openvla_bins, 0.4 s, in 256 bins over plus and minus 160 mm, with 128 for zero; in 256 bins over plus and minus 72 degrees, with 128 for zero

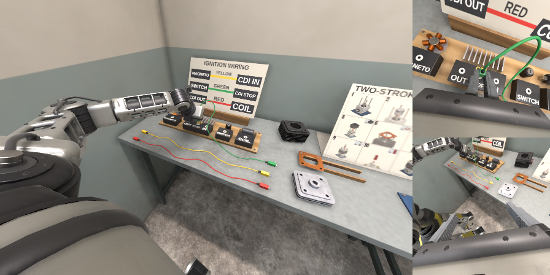R 321 125 61, -38 6 92, 89 -25 38, 110. L -45 -95 674, 22 16 96, 94 22 -25, 12. Base. Head 35 40. Camera 446, 0 -76 -64

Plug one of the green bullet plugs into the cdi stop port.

128 128 128 128 128 128 255 128 129 129 128 128 128 0 128 128 128 128 128
